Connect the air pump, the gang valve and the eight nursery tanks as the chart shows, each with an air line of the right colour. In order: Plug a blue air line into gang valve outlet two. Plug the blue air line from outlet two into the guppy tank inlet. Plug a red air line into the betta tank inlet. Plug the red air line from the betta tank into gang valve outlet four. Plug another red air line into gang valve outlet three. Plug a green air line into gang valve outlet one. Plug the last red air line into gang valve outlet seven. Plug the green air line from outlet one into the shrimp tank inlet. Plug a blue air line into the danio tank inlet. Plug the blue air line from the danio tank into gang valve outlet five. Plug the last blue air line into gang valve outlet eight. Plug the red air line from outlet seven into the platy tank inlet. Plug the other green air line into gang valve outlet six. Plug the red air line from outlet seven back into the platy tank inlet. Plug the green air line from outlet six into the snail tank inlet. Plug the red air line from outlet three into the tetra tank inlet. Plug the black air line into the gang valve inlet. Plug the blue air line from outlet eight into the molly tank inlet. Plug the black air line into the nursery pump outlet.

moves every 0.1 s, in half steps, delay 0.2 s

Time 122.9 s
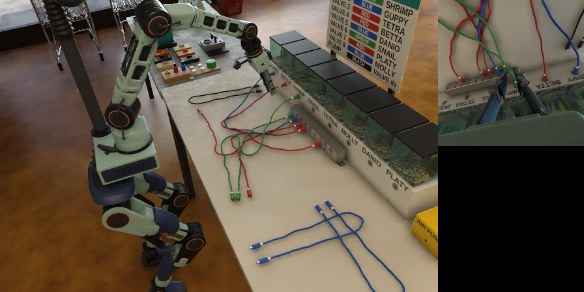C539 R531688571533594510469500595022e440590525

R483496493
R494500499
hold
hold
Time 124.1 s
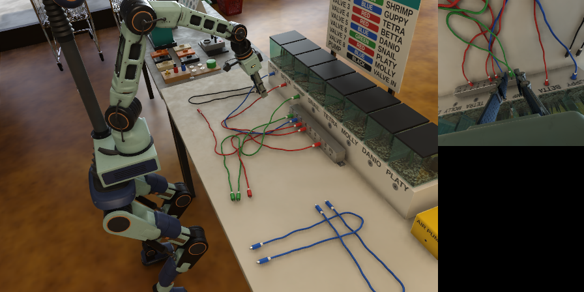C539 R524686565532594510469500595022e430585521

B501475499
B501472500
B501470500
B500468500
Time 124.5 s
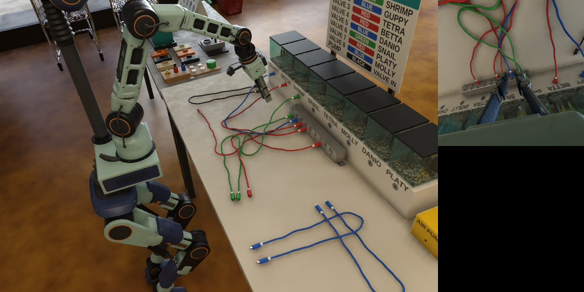C539 R527686555532594510469500595022e434585512

B500466499
B500464499
B501463499
B501462500
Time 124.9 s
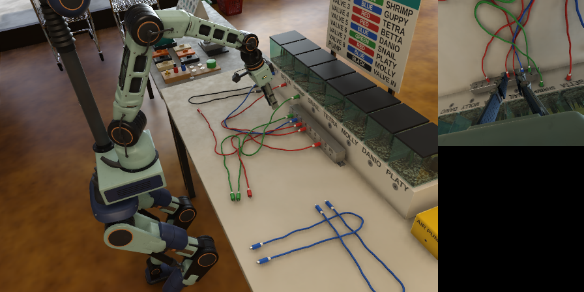C539 R532686541532594510469500595022e438585499

B501462500
B500461500
B500461499
B500462499
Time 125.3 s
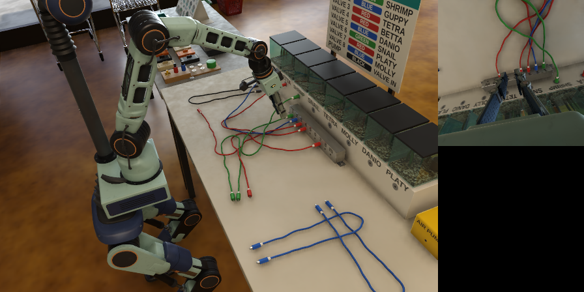C539 R538686525532594510469500595022e444585483

B501463500
B501463500
B501464499
B500466499
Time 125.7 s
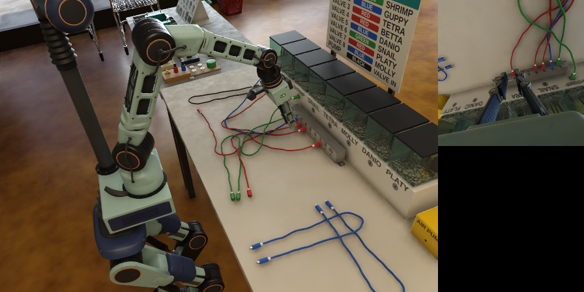C539 R543686509532594510469500595022e449585467

B500469500
B500471500
B501474500
B501477500
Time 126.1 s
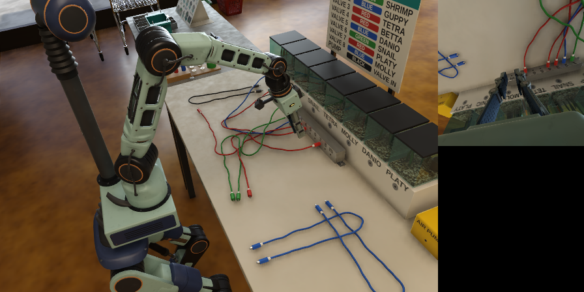C539 R548686495532594510469500595022e454585453

B500479500
B500482499
B500486499
B500489500
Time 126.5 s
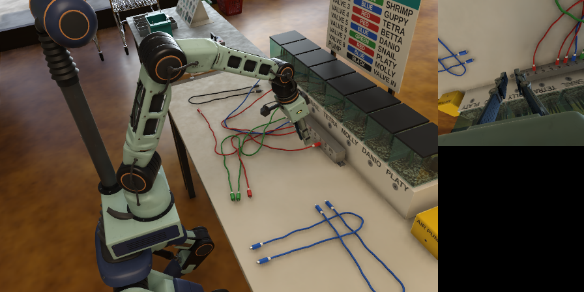C539 R551686486532594510469500595022e457585443

B500493500
B500496500
hold
hold
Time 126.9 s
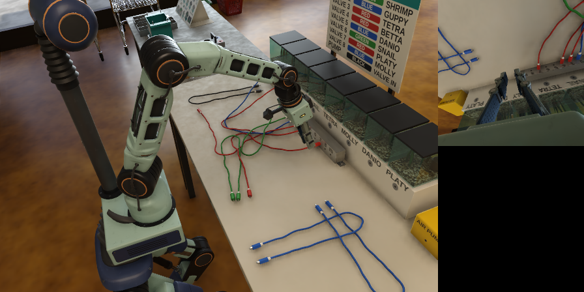C539 R552686481532594510470500595022e459585438

R500502497500498500500
R504508485500490500500
R510518469500478500500
R517524451500456500500
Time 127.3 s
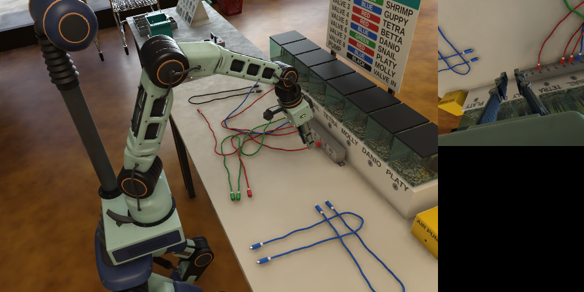C539 R552687481532594510468500595022e459585438

R520528439500438500500
R522524435502432499500
R522518438502430499500
R520516442500428500500
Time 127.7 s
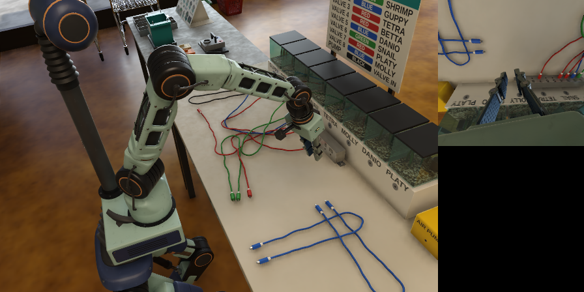C539 R556692470526594521437501578022e463587429

R519520447500428500500
R518526450500430500500e557568428
R520530452500430500500
R519538454500430500500
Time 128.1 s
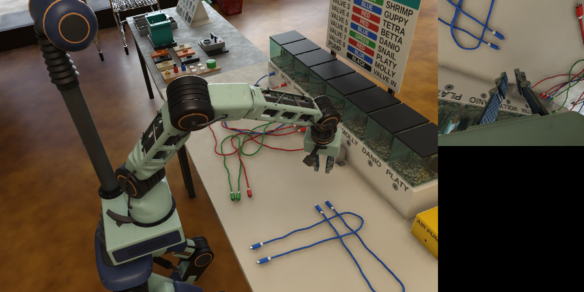C539 R560696457512594532406500534022e473597411

R517548461500430500500
R514562468500432500500
R513568474500440500500
R508556484499462498500
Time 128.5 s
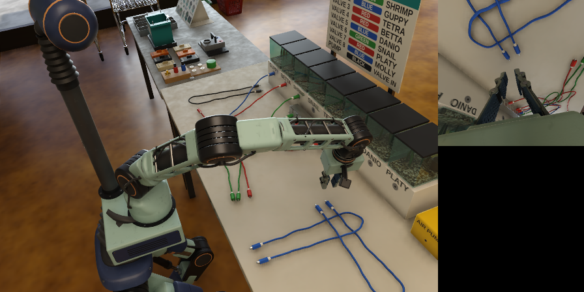C539 R564705448494594534402500483022e486614401

R502536496499484498500
R500520500
R502510499
hold
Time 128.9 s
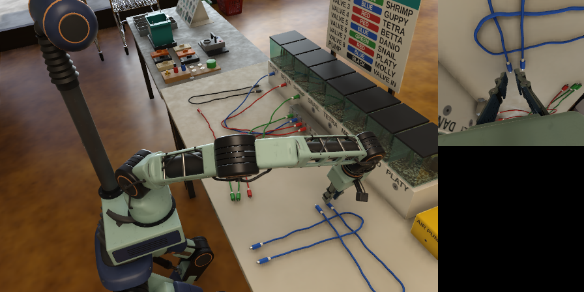C539 R565715445486594531409500459022e494626400

hold
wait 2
R500504497500502500500
R502508496500504500500
R503512493500506500500
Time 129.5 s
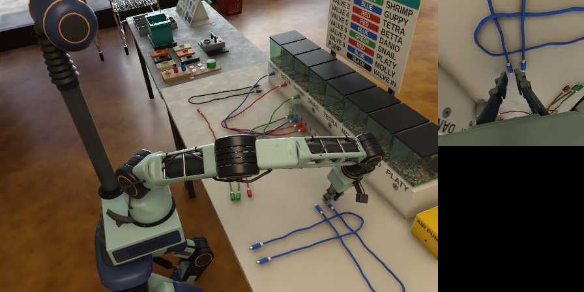C539 R565716445486594531409500459022e494626400

R503514493
R502518496500502500500
R502520499
R500518500
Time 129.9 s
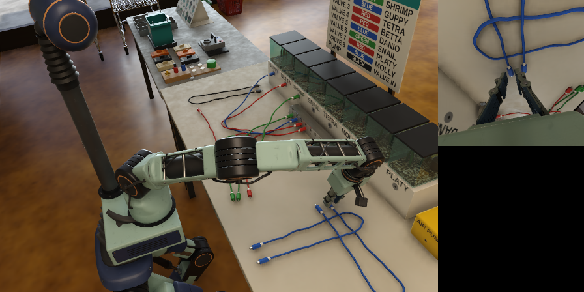C539 R566718443487594532407500462022e494627399

R498514501
R498510501
R500506500
hold
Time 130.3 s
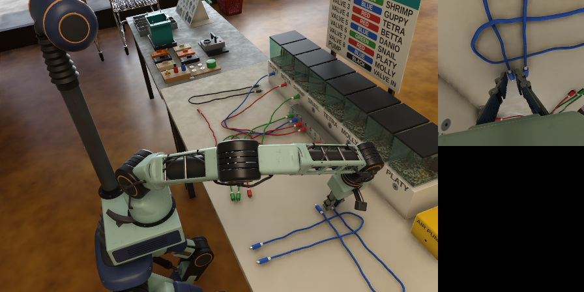C539 R566722443487594532407500462022e495628399

hold
R500500500500502500478
hold
R500500500500500500500
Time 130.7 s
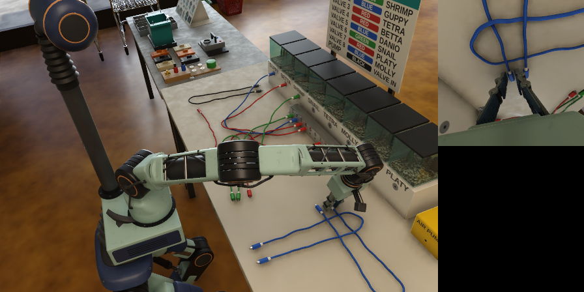C539 R566723443487594532407500462022e495629399

hold
hold
hold
R500498500
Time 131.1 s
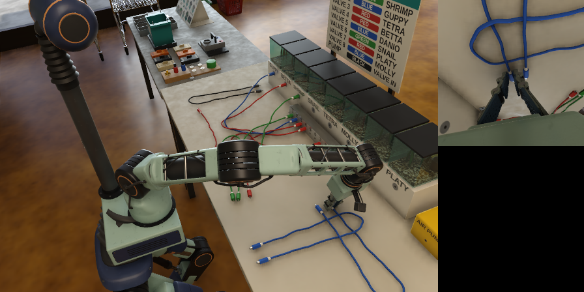C539 R566723443487594532407500463014e495629399

R500490500
R500478500
R502462499
R500448500
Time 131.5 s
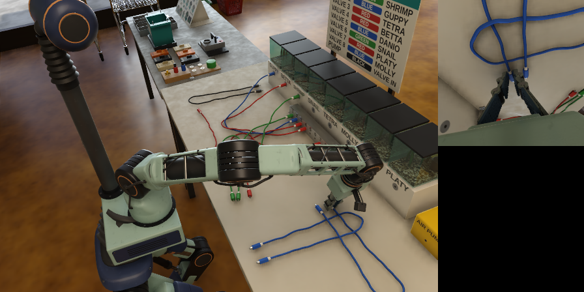C539 R566722443487594532407500463014e495628399

R500442500
R500442500
R500440500
R500442500
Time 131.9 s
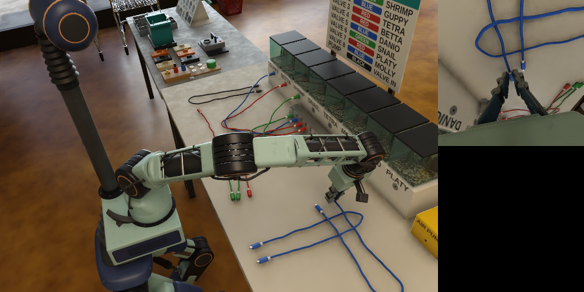C539 R566712443487594532407500463014e493624400

R500442500
R500448500e492488503
R501468502
R500490500
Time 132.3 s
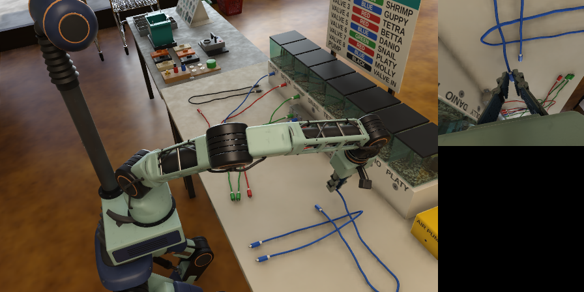C539 R566699443487594532407500463014e491619402

hold
hold
hold
R508500511500512500500
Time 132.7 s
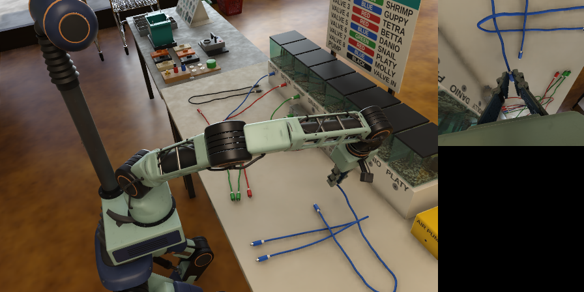C539 R566695443487594532407500463014e490618402

R515500521500526500500
R520502532502544499500
R522502538502560499500
R523500540502570499500
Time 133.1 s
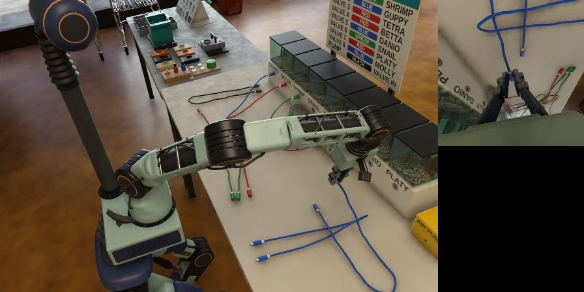C539 R567695446490594533404500472014e490617403

R521500537502570499500
R519500533502570499500
R517500534502570499500
R518502536502570499500
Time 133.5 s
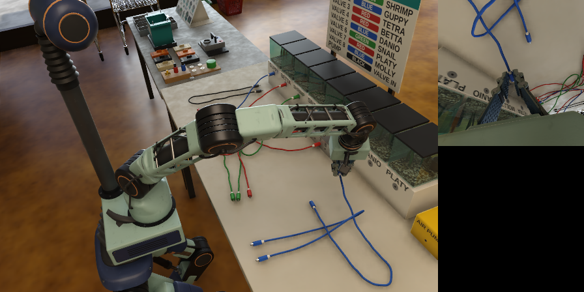C539 R572696454507594535402500520014e485610407

R520504535500568497500
R523508533500568497500
R528512532502570499500
R540520528502566499500
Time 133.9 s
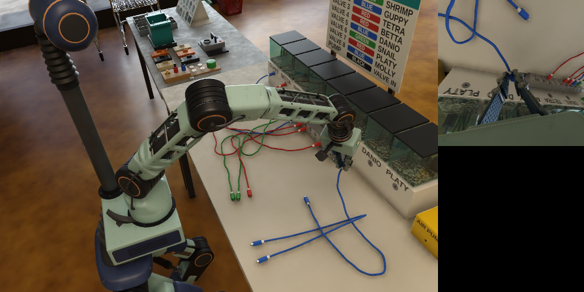C539 R577696461525593527425500567014e481601418

R549524521500558497500
R545522515499536498500
R533516508e525522514
R518510502
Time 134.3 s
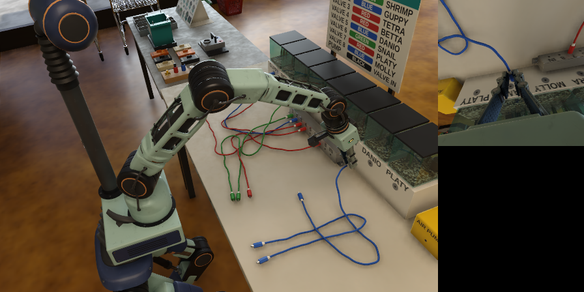C539 R585701467535593514465500594014e484600433

R508504501
hold
hold
hold
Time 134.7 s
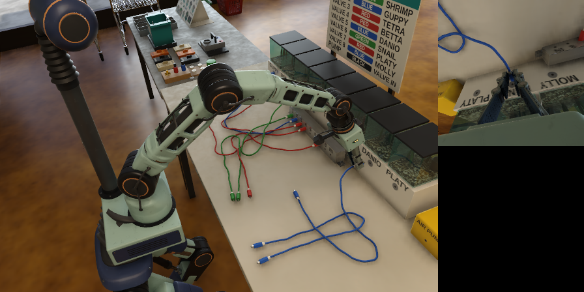C539 R590703469537592511470500595014e488604435

hold
R500500500
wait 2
R502500499
R506502498
R509504496502500499500
R509504496
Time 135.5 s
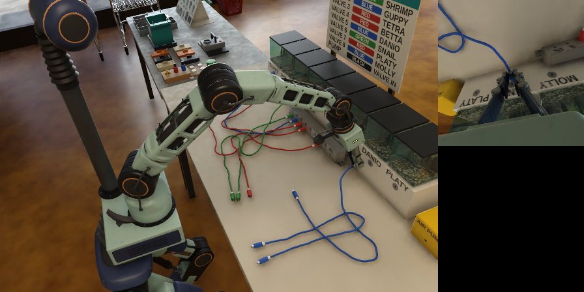C539 R590703469537592511470501595014e488604435

R509502496
R510502497500502500500
R510504497
R511502502
